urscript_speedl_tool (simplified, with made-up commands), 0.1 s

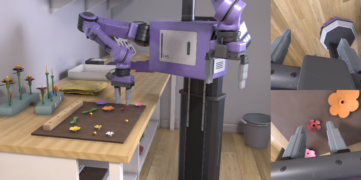R -56 431 1427, 0 100 0, -89 0 46, 42. L 269 230 964, 0 100 0, -74 0 67, 94. Base. Camera 484, 0 26 97, 100 0 0

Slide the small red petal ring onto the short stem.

right: speedl(in_tool([0.000, 0.000, 0.000, 0.00, 0.00, 0.00]), a=5)
right: rq_move(142)
left: speedl(in_tool([0.000, 0.000, 0.000, 0.00, 0.00, 0.00]), a=5)
left: rq_move(0)
set_base([0.000, 0.000, 0.00])
